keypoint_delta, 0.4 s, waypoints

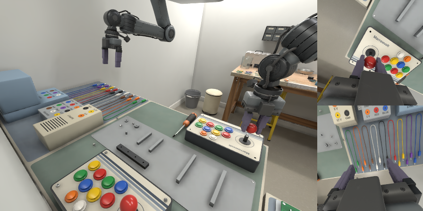R -243 177 779, -10 99 -14, -80 0 60, 94. L 327 291 396, 0 100 0, -96 0 27, 33. Base. Camera 400, 2 48 88, 100 -4 0

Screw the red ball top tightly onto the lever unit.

R500500500499500500499500500 L499503501505501498494501501 B500500500
